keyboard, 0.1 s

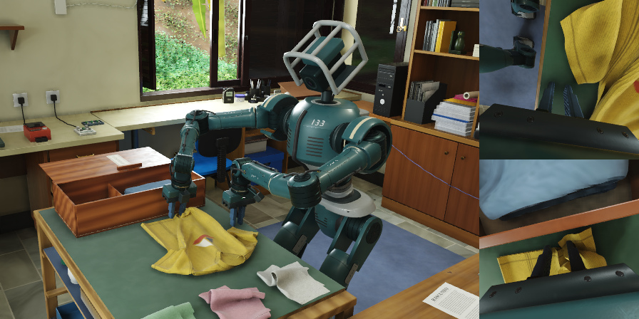R -200 732 1541, -15 97 20, 82 1 58, 30. L 13 739 1503, -7 99 8, -82 -1 -57, 19. Base. Camera 764, 1 32 95, 100 -3 0

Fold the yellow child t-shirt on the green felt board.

-
